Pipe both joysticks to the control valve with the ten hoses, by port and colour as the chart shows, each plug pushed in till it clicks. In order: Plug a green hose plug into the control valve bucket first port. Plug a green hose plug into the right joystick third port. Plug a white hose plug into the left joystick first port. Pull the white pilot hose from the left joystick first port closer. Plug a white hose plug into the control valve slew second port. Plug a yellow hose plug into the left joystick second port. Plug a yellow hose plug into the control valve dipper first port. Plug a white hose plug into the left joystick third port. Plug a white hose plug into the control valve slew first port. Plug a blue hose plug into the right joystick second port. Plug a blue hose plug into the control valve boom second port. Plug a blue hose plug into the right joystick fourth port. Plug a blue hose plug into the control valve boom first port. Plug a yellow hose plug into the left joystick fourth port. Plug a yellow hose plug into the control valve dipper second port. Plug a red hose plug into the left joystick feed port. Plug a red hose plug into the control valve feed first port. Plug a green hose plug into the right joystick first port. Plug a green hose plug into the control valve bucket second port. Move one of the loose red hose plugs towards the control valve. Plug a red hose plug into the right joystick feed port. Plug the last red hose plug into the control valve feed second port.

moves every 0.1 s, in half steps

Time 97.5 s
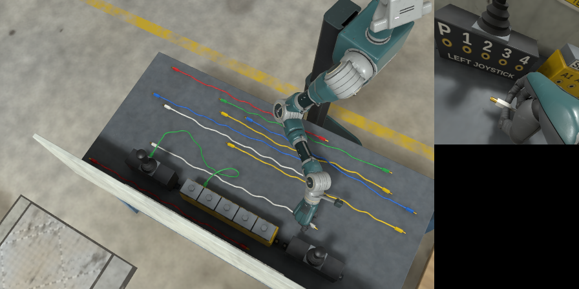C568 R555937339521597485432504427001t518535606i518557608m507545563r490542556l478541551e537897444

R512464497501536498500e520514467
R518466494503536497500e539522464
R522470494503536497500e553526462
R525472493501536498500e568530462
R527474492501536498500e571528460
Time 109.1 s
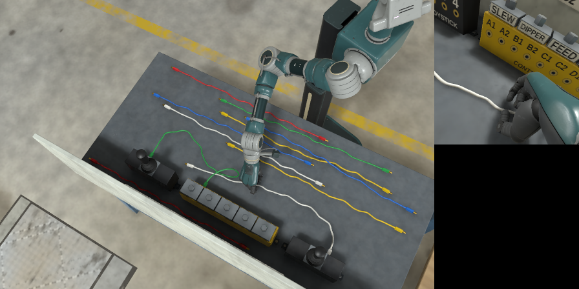C568 R506940381524597490462500407007t518531606i518563607m506543574r490540566l479539560e525868483

R512522497t500499500i500499500m500500501r501500500l501500500
R506514500t500503499i500496499m500500499r500500499l500500499
Rt499494503i498506504m500500502r500500501l500499501
Ri499504502
Rr500500501
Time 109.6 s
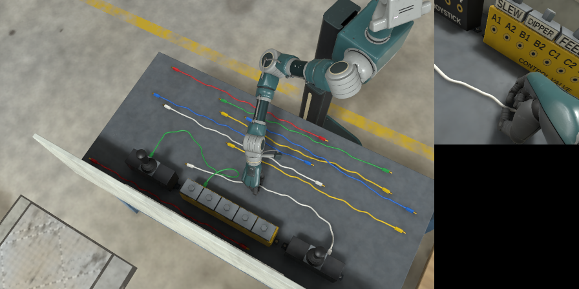C568 R507943380524597491462500407005t517532606i518561607m506543574r490540565l478539559e525869482

hold
hold
hold
R500498500
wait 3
R504500500
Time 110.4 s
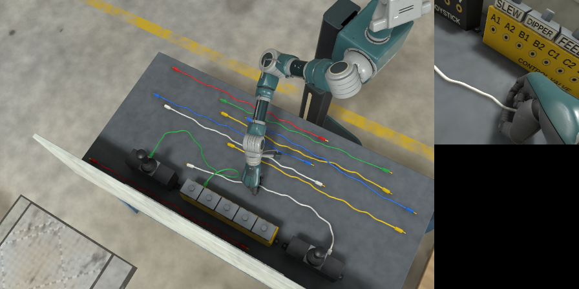C568 R507943380524597491462500407007t517531606i518563608m506543574r490540566l478539559e525869482

R505504498499502502500
R505506498
R504506500
R502504501
R502504501
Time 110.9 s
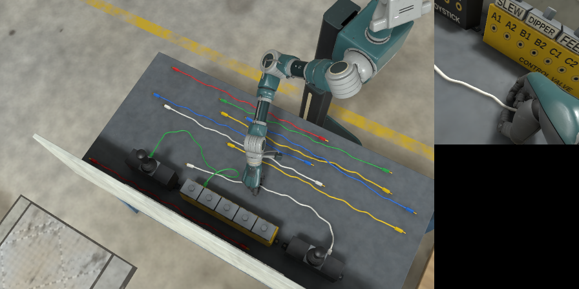C568 R507944380523597490462500408007t517531606i518563608m506543574r490540566l478539559e526871482

R502506501500500500500
R503500499
R503498499
hold
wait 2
Rt500499501
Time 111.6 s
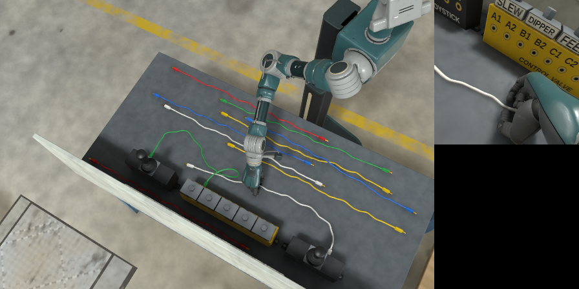C568 R507944380524597490462500408007t517531606i518563608m506543574r490540566l478539559e526870482

Rt500502500i500498500
R502500501t500505500i500495500
hold
Ri501495500
Ri501495500
Rt500501500i501495500
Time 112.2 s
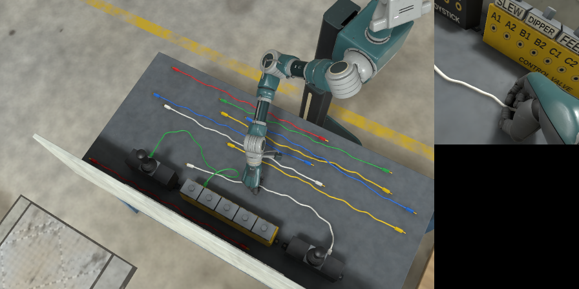C568 R507944380524597490462500408000t518536606i519556608m506543574r490540566l478539559e526870482

Rt500502500i500495500
Rt500503500i500495499
Ri501495499
Rt500504500i501495498
Rt500502499i500497498
Rt501505497i501494496m500500498r500500498l501501499
Rt501508495i502491494m500500497r500500497l501500497
Rt501506497i502493496m500500497l501500497
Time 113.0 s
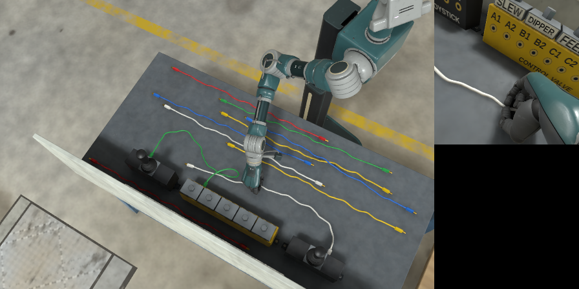C568 R507944380524597490462500408000t518537606i519553609m507543573r490540564l479539558e526870482

Rt501504498i501495497m500500497r500500497l501500497
Rt500504498m500500497r500500497
Rm500500497l500500498
Rm500500497r500501497l500501498
Rm500500497
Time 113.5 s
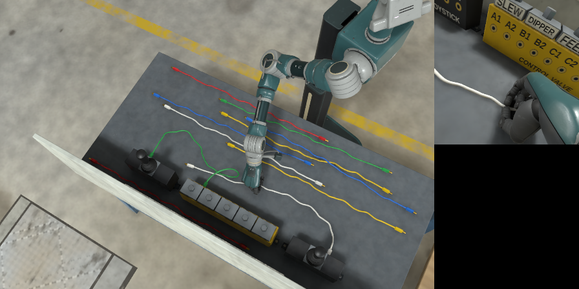C568 R507944380524597490462500408000t518536606i519552608m507543568r490540560l479539554e526870482

hold
Rm500501498r499501499l500501499
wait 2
R507494499
R514488497500498500500
R532486492500496500500e494494500
